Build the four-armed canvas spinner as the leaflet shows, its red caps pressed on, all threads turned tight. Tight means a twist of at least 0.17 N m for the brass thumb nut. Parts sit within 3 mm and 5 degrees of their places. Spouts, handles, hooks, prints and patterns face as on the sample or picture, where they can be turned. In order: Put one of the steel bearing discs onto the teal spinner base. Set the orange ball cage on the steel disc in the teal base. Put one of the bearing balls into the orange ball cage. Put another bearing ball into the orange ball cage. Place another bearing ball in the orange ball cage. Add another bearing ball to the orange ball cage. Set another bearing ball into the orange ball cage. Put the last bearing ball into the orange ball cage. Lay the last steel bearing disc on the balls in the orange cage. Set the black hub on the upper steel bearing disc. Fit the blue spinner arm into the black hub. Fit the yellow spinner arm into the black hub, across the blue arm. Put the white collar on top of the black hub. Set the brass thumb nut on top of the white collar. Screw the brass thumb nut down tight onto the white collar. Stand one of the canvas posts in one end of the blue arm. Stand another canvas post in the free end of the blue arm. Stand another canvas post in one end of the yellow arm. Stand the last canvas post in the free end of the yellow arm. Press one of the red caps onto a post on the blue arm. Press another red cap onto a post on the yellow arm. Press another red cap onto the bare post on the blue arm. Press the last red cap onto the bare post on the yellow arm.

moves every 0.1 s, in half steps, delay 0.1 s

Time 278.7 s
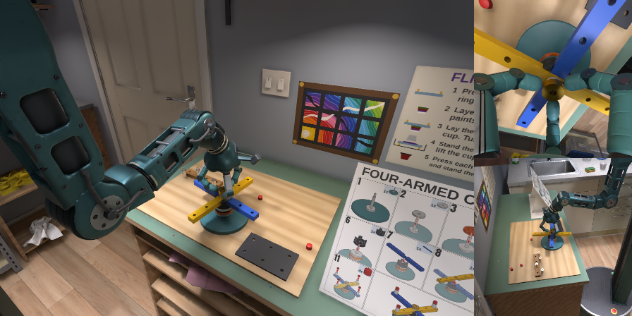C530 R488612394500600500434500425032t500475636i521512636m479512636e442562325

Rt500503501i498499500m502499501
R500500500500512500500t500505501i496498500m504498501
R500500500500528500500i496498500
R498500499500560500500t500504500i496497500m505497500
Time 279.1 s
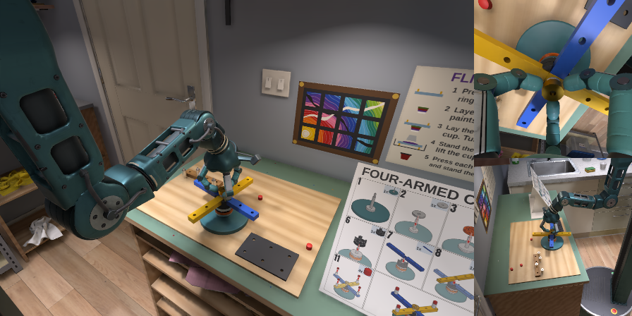C530 R488612394500600500433500426030t500477636i520512636m480512637e442562325

R498500499498588499500t500499499i496497500m500500499
R500502500498602499500t500501498i498499498m503498497
R500502500500606500500t500504497i496498496m506497496
R501500503500606500500t500506497i494496495m509495495
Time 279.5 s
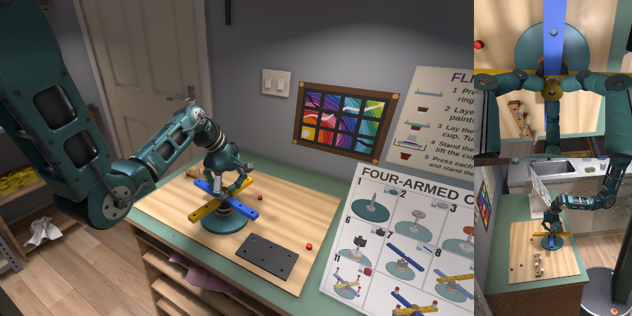C530 R488612394500600500406500466025t500479637i517510637m482511637e443562330

R502498501500606500500
R502498501500606500500
R502498501500598500500
R502498501498562499500
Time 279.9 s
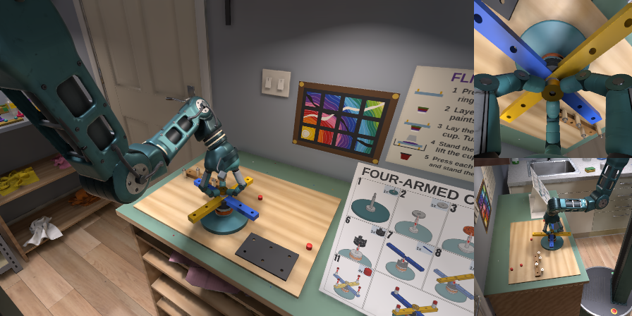C530 R488612394500600500415500552023t500480636i516509636m483510636e448559342

hold
hold
hold
Rt500502499i497498498m504497498
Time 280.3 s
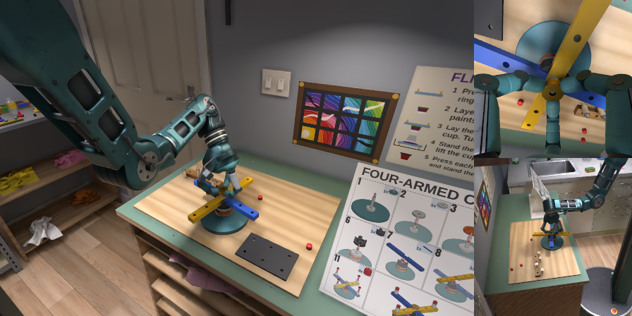C530 R488612394500600499432501573023t500480636i517510636m483510636e450557347

R503498499502496501500t500499500i499500500m501500500
R503498499502486501500i501500500m499500500
R501500498500474500500t500498500i501501500m499501500
R500500500499442502500t500498500i501501499m498501499
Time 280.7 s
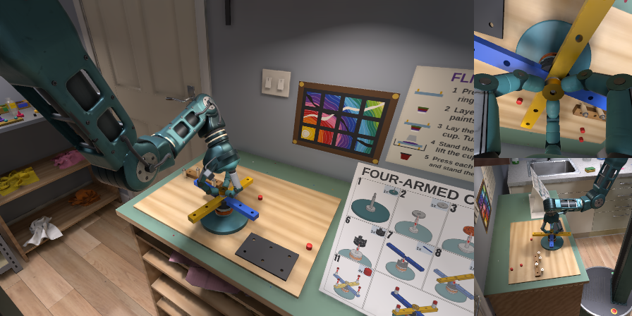C530 R488612394500600500429500571025t500479636i518510637m482510637e449557346

R500500500501412503500t500497500i502501499m498501499
R501500498502398501500
R499500497501394498500
R498500499500394500500m499501500
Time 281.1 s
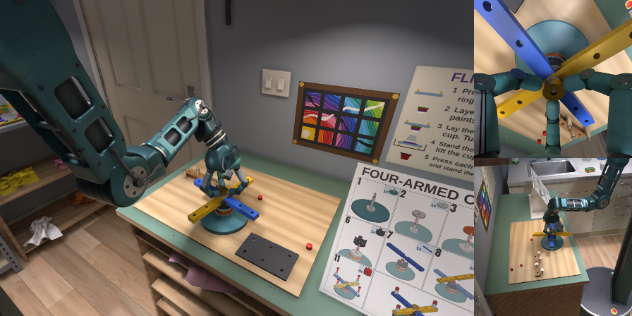C530 R488612394499600500402499522030t500476636i520511636m480512636e446560337

R500500500502394501500
R501500498502394501500i501501500
R501500498501402498500i501501501
R502500501501438498500
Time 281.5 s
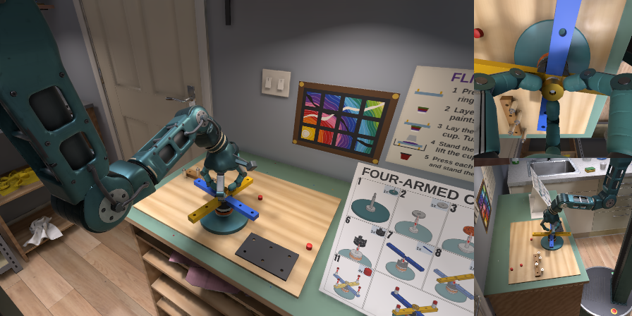C530 R488612394499600500416499445032t500476636i520512636m479512636e442562327

hold
hold
hold
R500500500500512500500t500505500i496497500m504498500
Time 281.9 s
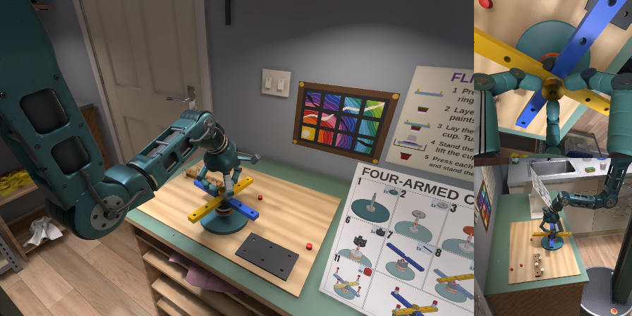C530 R488612394500600500434500425033t500476636i521512637m479512636e442562325

R501500498500528500500
R501500498500560500500t500504500i495497500m504498500
R498500499500590500500t500498500i495497500m500500501
R500500500500602500500t500499500i499500500m501500500
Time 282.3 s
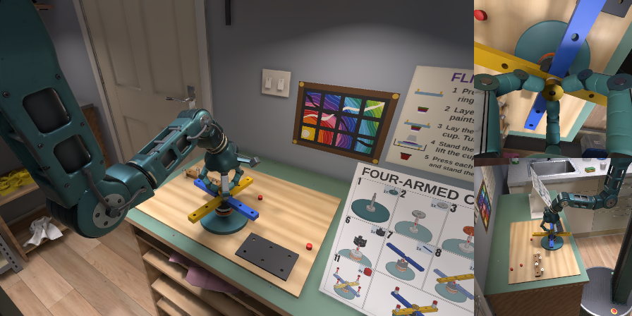C530 R488612394500600500419500442025t500479637i518510637m481511637e442562326

R499500502500606500500t500502498i497499497m504498497
R501500503500606500500t500505497i494497495m507496495
R501500503500606500500t500506497i493496495m509495495
R501498503498606499500
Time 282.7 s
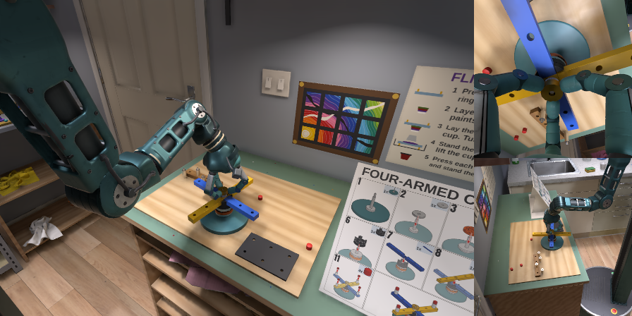C530 R488612394500600500400500505024t500479636i516509636m482511636e445561336

R502498501498598499500
R502498501500564500500
Ri493496496
hold
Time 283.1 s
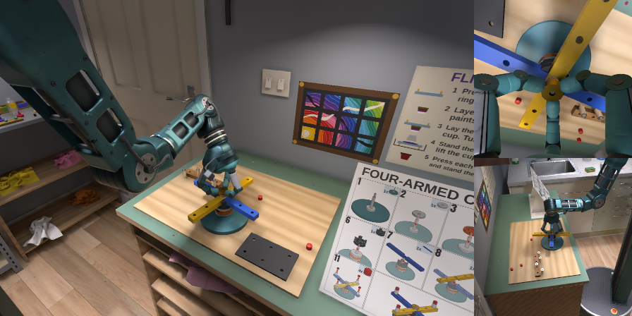C530 R488612394501600500429501570023t500480636i516509636m482510636e449557346

hold
R503498499499498502500t500502499i496498498m504498498
R502500501499494502500t500500499i499500500m501500500
R502500501501486503500t500499500i501500500m499500500
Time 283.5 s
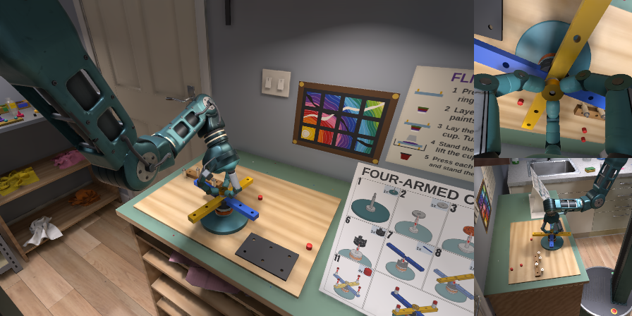C530 R488612394501600500432501574023t500480636i516509636m482510636e450557346

R503500499502474501500t500498500i501501500m499501500
R503500499502442501500t500498500i502501499m498501500
R500500500500410500500t500497500i502501499m498501500
R500500500500396500500t500498500
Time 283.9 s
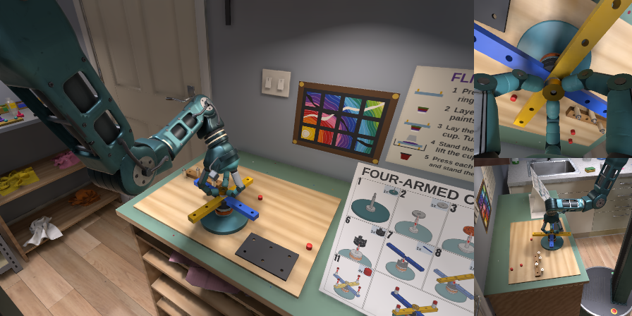C530 R488612394500600500422500563027t500478636i518511637m481511637e448558343

R498500499500394500500
R499500497500394500500i501501500
R501500498502396501500
R502500501502394501500
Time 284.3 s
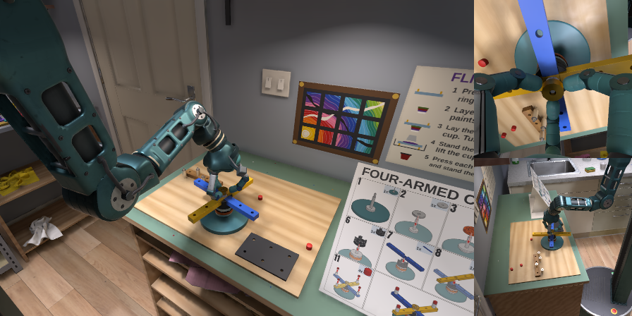C530 R488612394500600499402500482031t500476636i520512636m479512637e444562331

R502500501502402501500
R502500501501438498500
R500500500501478498500
hold
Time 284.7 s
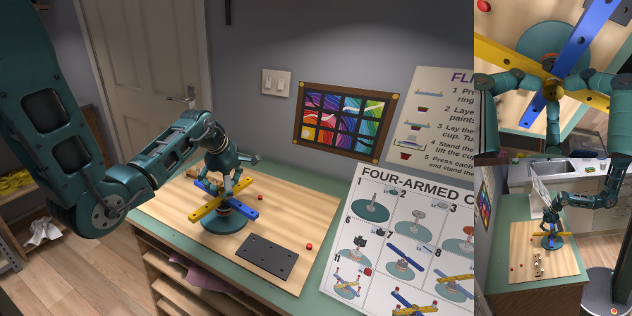C530 R488612394500600500433500426032t500476636i521512636m479512637e442562325

hold
R501500498500512500500t500503501i498499501m503498500
R501500498500528500500t500505501i496498501m505497500
R500500500500560500500t500505500i496498500
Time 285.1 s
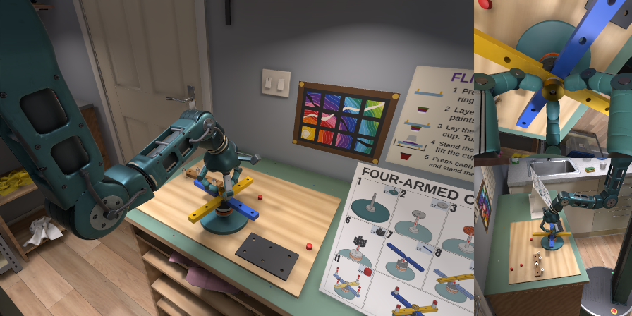C530 R488612394500600500433500425031t500476636i521512636m479512637e442562325

R500500500499590502500t500499500i495497500m500500499
R500502500500602500500i495497500
R499500502498606499500t500502499i498499499m504498498
R501500503498606499500t500505497i496498496m508496496
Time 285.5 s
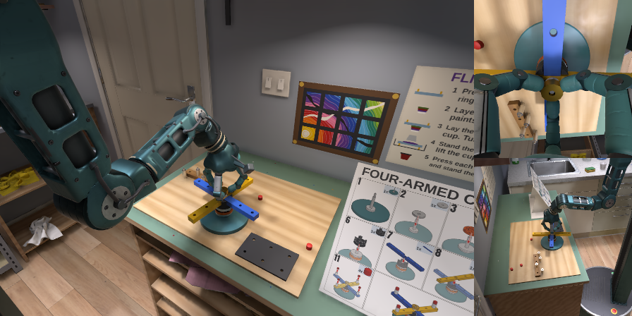C530 R488612394499600500403499476026t500478637i516509637m481511637e443562330

R503500503500606500500t500507496i493496494m510494495
R501500503500606500500m510494494
R502498501498600499500
R503498499498562499500m509495495
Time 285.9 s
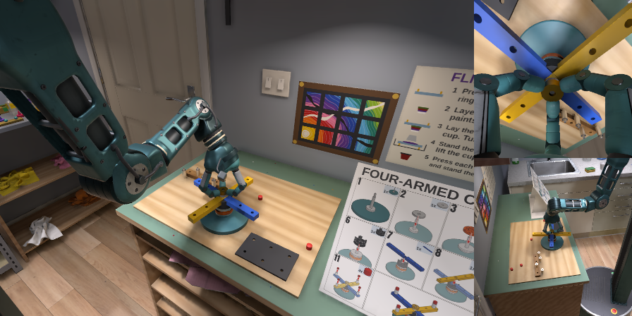C530 R488612394500600501415500552023t500480636i516509636m483510636e448559342

hold
R503498499499504502500
hold
hold
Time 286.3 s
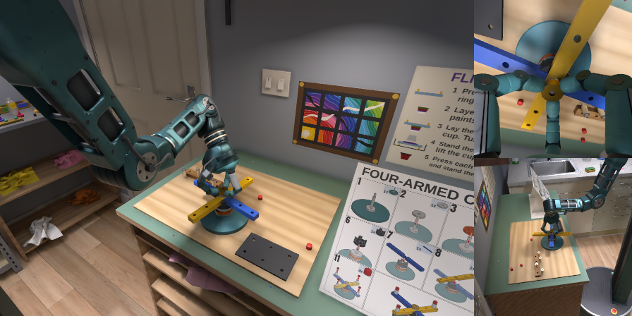C530 R488612394501600500432501574023t500480636i516509636m483510637e450557346

R503498499501496503500t500504498i494497496m507496496
R503498499502494501500t500501499i498499499m503499499
R503498499502488501500t500499500i501500500m499500500
R502500501499474502500t500498500m499501500
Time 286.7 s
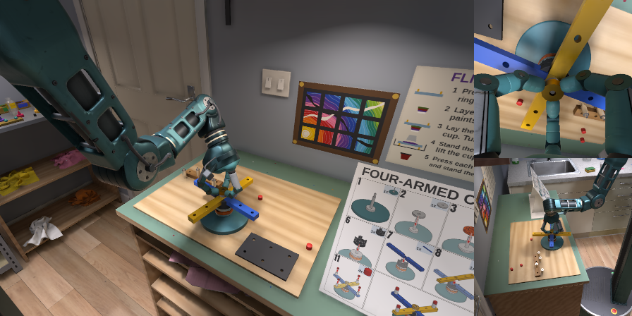C530 R488612394501600500431500573023t500480636i517510637m482510637e450557346

R502500501499442502500t500498500i501501500m498501500
R500500500501410503500t500497500i501501499m498501500
R501500498502396501500i502501499m497502500
R501500498502394501500
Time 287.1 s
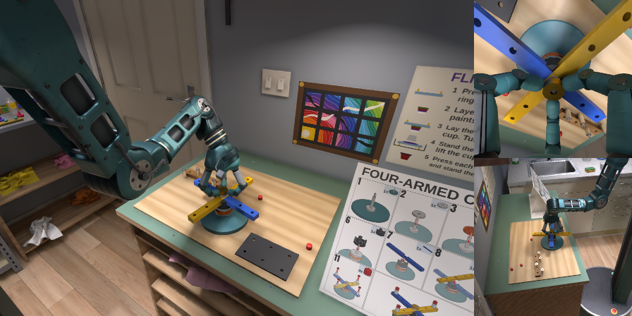C530 R488612394500600500413500549028t500478636i519511637m481511637e447559341

R499500497500394500500
R500500500500394500500i501501500
R500500500502394501500
R502500501503402499500
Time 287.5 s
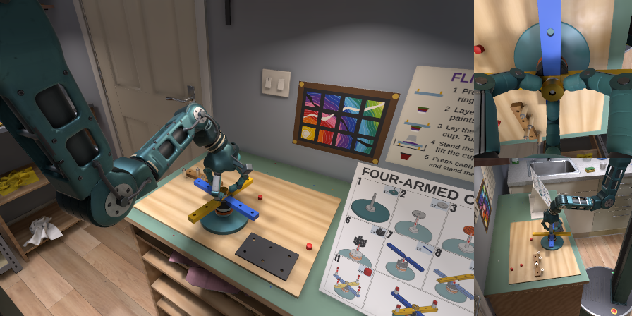C530 R488612394499600499407499463032t500476636i521512636m478513637e443562329

R503500499503438499500
hold
Rm501500499
R500500500500500500500
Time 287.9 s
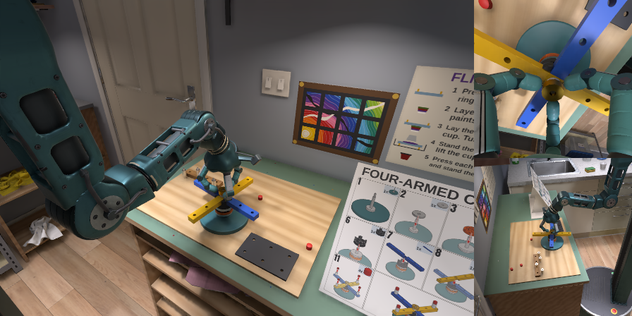C530 R488612394500600500434500425033t500476636i521512636m478513637e442562325

hold
R500500500
R500500500500502500500t500503500i498499500m502499500
R500500500500512500500t500505500i496498500m504498500
R500500500500528500500i496498500m504498500
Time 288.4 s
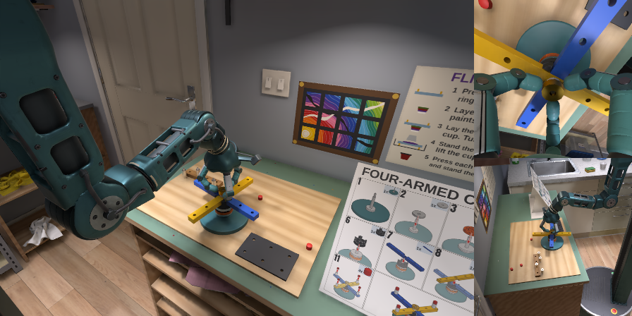C530 R488612394500600500433500426030t500477636i520512636m480512636e442562325

R498500499498560499500t500504500i496498500m504498500
R498502499498588499500t500498500i496498500m499500500
R500502500500602500500t500500499i499499499m501499499
R500500500500606500500t500502498i496498497m505497497
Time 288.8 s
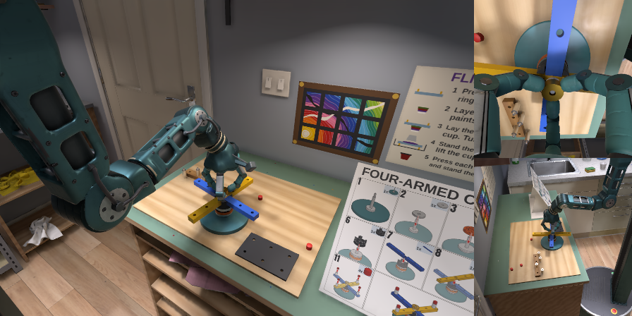C530 R488612394500600500406500466025t500479637i517510637m481511637e443562328

R501500503500608500500t500506497i494497496m508495496
R501500503500606500500i493496496m509495495
R501498503500606500500
R502498501498598499500
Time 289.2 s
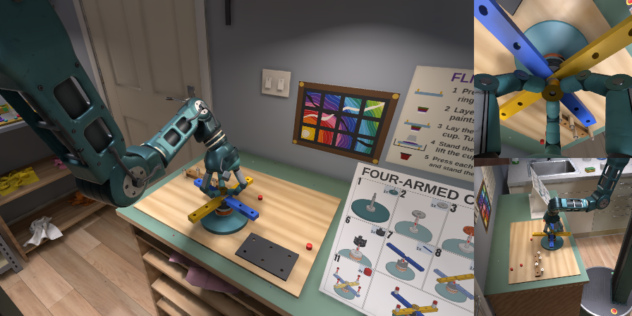C530 R488612394500600501410500543023t500480636i516509636m482510636e446560339

R502498501498562499500
hold
hold
hold
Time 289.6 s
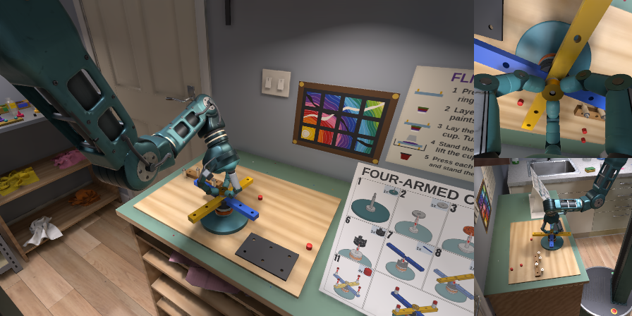C530 R488612394501600499432501574023t500480636i516509636m482510636e450557346

Rt500502499i496498498m504498498
R502500501502496501500t500499500i499500500m501500500
R502500501502486501500i501500500m499500500
R502500501499474502500t500498500i501501500m499501500
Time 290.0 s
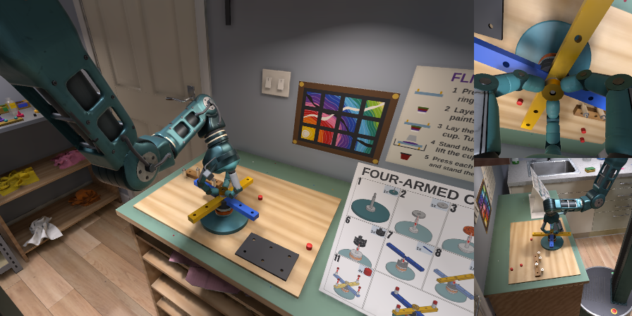C530 R488612394500600500431500572025t500479636i517510637m482510637e450557346

R502502501499442502500t500498500i501501500m498501500
R500502500502412501500t500497500i502501500m497501500
R501500498502398501500t500498500i501501499
R501498498500394500500
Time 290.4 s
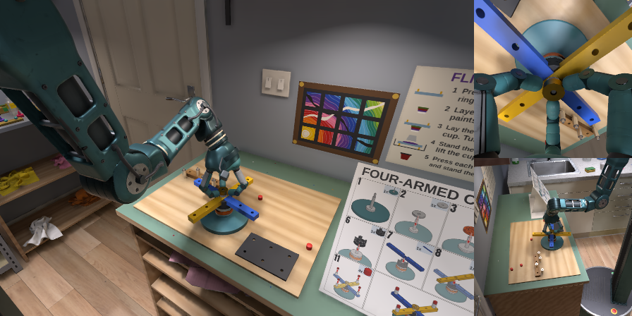C530 R488612394499600500405499531030t500476636i520511637m480512637e447559340

R499500497500394500500i501501500
R499500497502394501500
R500500500502396501500
R502500501503402499500
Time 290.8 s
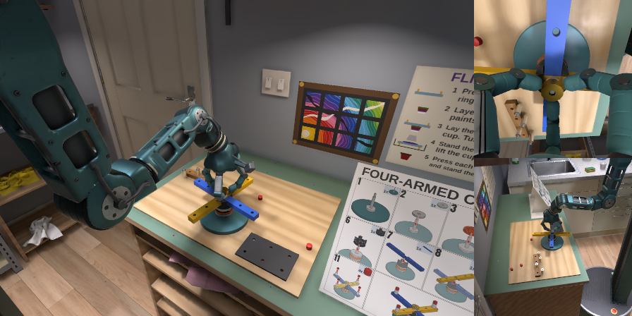C530 R488612394499600499407499463032t500476636i520512636m479512637e443562329

R502500501503438499500
R503500499501478498500
hold
R500500500500500500500
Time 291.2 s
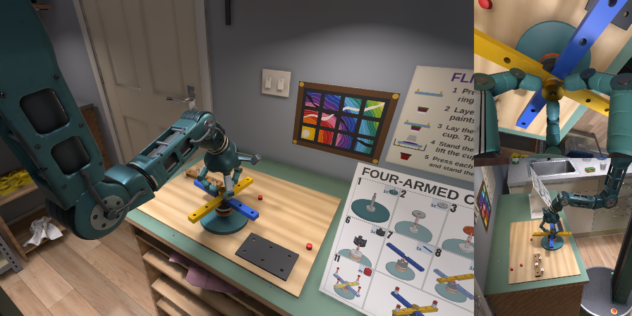C530 R488612394500600500434500425032t500476636i521512637m479512637e442562325

hold
hold
R500500500500512500500t500503500i497499500m503498500
R500500500500528500500t500505500i496497500m505497500
R498500499500560500500t500505500i495497500
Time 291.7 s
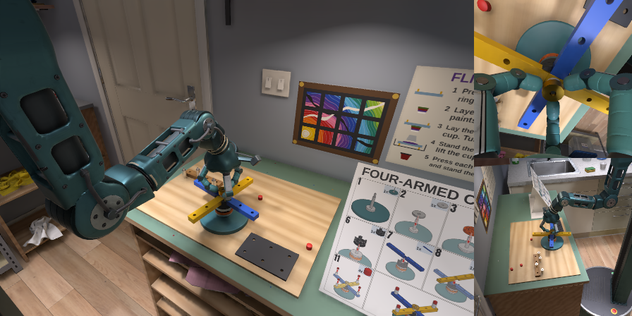C530 R488612394500600500432500427031t500476636i520512637m479512637e442562325

R498500499500588500500i495497500m500500499
R500502500500602500500t500499500i499499499m502499499
R499502502500606500500t500502498i496498497m506497497
R499500502498608499500t500504497i494496495m509495495
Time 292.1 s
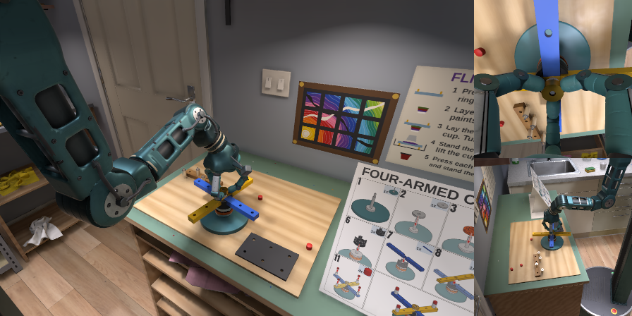C530 R488612394500600500401500486025t500479637i517510637m481511637e443562330

R501500503498606499500t500505497i493496495m509495495
R502500501500606500500
R502498501500598500500
R502498501500562500500
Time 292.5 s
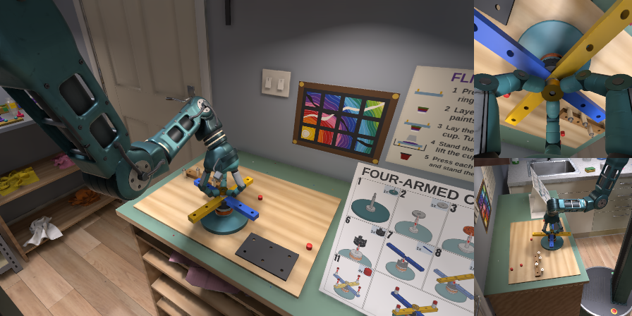C530 R488612394500600500420500560023t500480636i516509636m483510636e448559342

R503498499499522502500
R503498499
hold
Rt500503498i495497497m506496497
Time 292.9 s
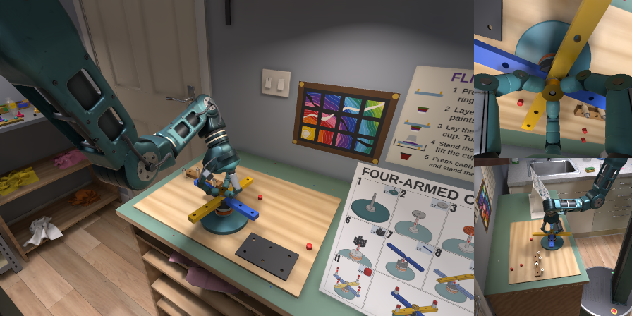C530 R488612394500600500432500574023t500480636i517510636m483510636e450557347

Rt500501499i498499499m502499499
R502500501502494501500t500499500i501500500m499500500
R502500501502486501500
R502500501500474500500t500498500i501501500m498501500
R500500500500442500500t500497500i502501500m498501500
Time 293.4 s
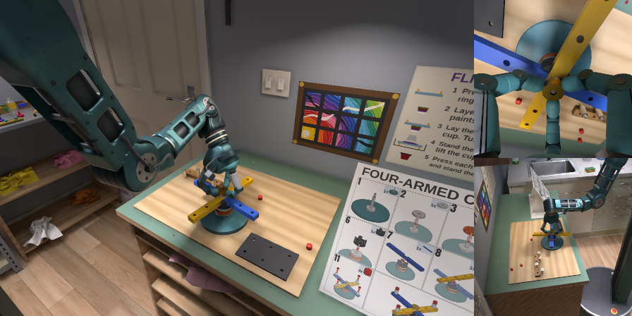C530 R488612394500600500428500569026t500479636i518511637m481511637e450557346

R500500500501410503500i502501499m498501500
R501500498501396503500t500499500
R501500498500394500500
R499500497501396498500m499501500
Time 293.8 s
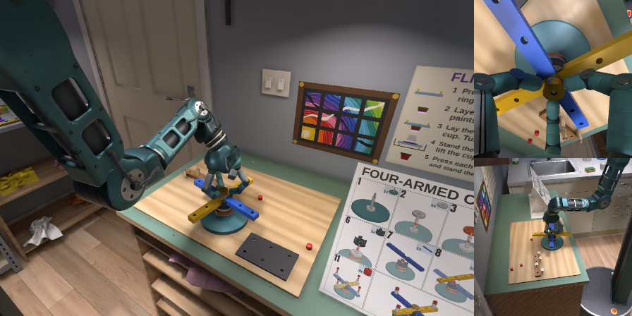C530 R488612394499600499401499511031t500476636i520512636m480512637e446560337

R500500500503396499500
R500500500502394501500t500499500
R500500500502402501500i501500500
R503500499503438499500
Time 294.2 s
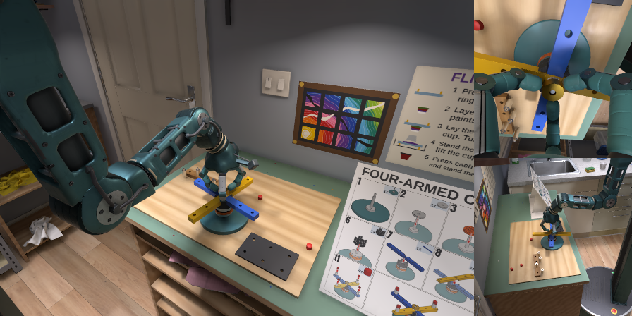C530 R488612394499600500421499438032t500476636i521512636m479512637e442562327

R503500499
R500500500500496500500
hold
hold
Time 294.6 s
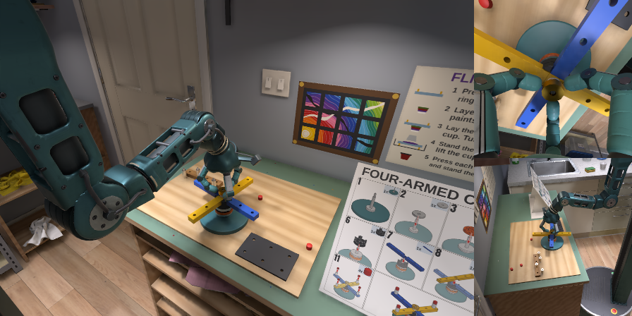C530 R488612394500600500434500425033t500475636i521512636m479512637e442562325

R500500500500512500500t500503500i498499500m503498499
R501500498500530500500t500505500i496498500m505497499
R500500500498560499500
R500500500498588499500t500503500i496498500m501500500
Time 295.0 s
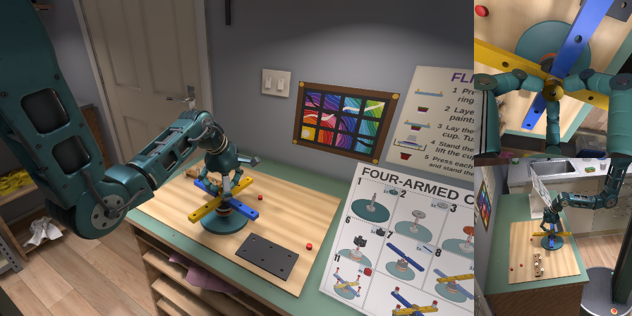C530 R488612394500600500423500436027t500479636i519511636m481511637e442562325

R500500500500602500500t500498500i496498500
R499500502500606500500t500500499i499499499m502499498
R501500503500608500500t500502498i497498497m506496496
R501500503500608500500t500505497i494496495m509495495
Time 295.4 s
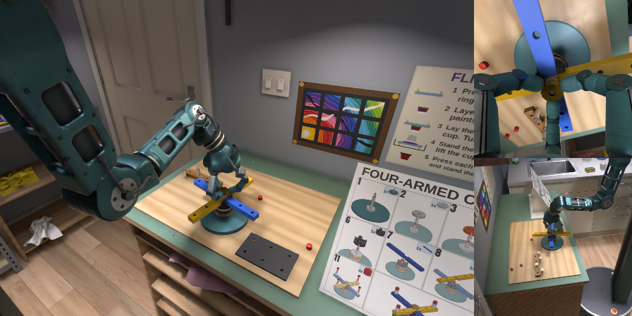C530 R488612394500600500400500505026t500478636i517510636m481511636e444561333

R501500503500606500500t500505498
R502498501498598499500i493496496
R503498499497562501500
R503498499499522502500
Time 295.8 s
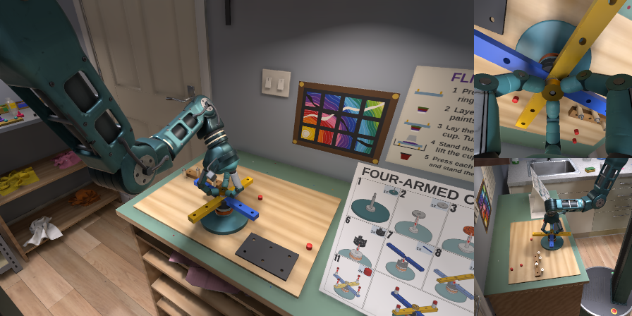C530 R488612394501600500425500566023t500480635i517510635m483510636e449558345

hold
hold
Rt500502499i496498498m504498498
R502500501500494500500t500499500i499500500m501500500
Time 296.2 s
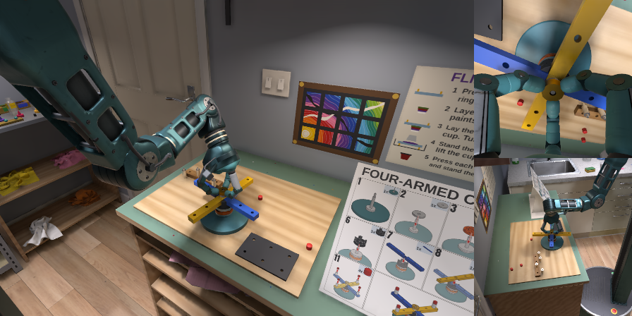C530 R488612394500600500432500574023t500480636i517510636m482510636e450557346

R502500501500486500500i501500500m499500500
R502500501501474503500t500498500i501501500m499501500
R501500498501442503500t500498500i502501500m498501500
R501502498501412503500t500498500m498501500
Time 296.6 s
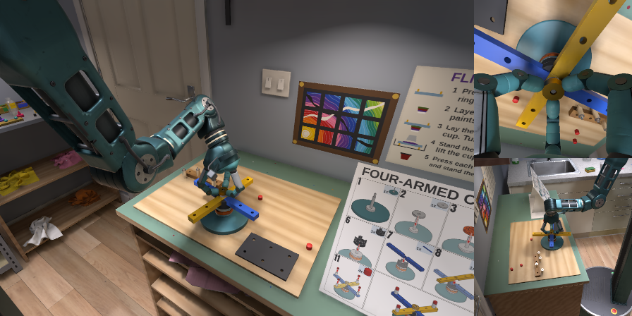C530 R488612394500600500422500563027t500478636i519511637m481511636e449558345

R500500500500396500500i501501499
R500500500500394500500
R498500499502394501500t500499500
R499500497502394501500m499501500
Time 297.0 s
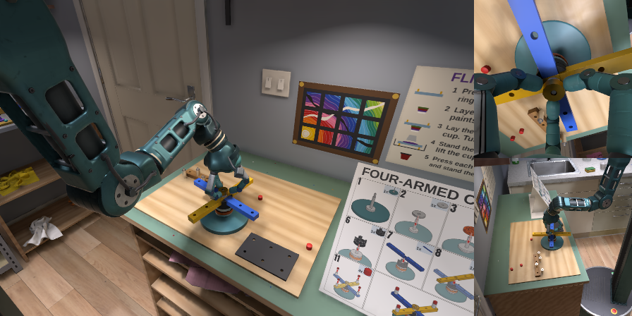C530 R488612394499600499400499492030t500477636i520512636m480512636e445561335

R501500498503394499500i501501501
R502500501503404499500t500499501
R502500501501440498500
R502500501501476498500
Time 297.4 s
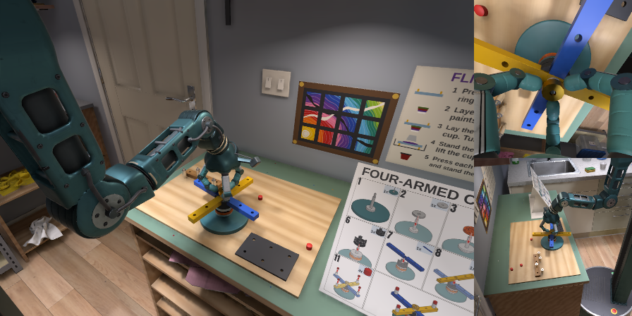C530 R488612394500600500431500428032t500475636i521512636m479512637e442562326

hold
hold
R501500498499512502500t500503500i498499500m503499500
R499500497499530502500t500506500i496497500m504497500
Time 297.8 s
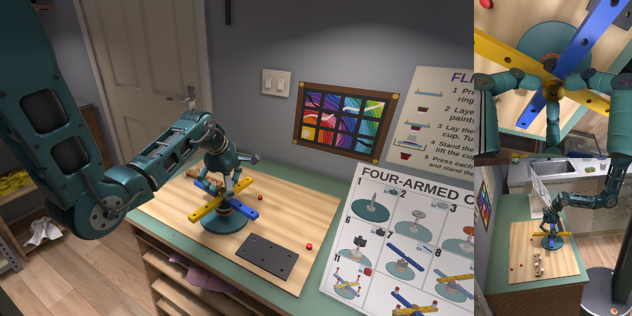C530 R488612394500600500434500425033t500475637i521512637m479512637e442562325

R498500499500560500500
R500500500500588500500t500504500i496497500m501500500
R500500500498604499500t500498500i495497500
R499500502498608499500t500501498i498499498m504498498
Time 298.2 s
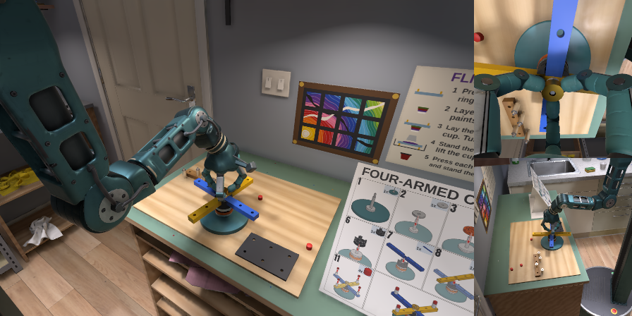C530 R488612394499600500406499467025t500480637i517510637m481511637e443562328

R499500502500606500500t500504497i496498496m508496496
R501500503500606500500t500506496i493496494m510494494
R501500503500606500500m509495495
R502498501498598499500m508495495
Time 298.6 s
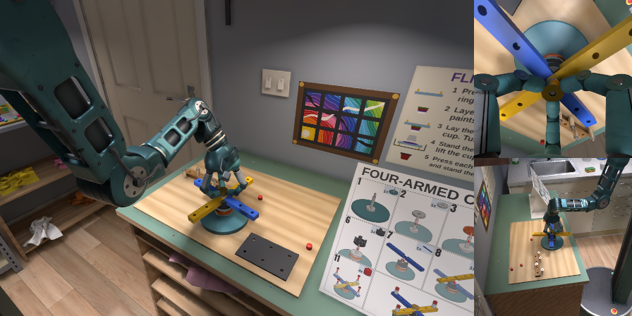C530 R488613394499600500406499535023t500480636i516510636m482510636e446560339

R502498501498562499500i493496496
hold
Rt500504498
hold
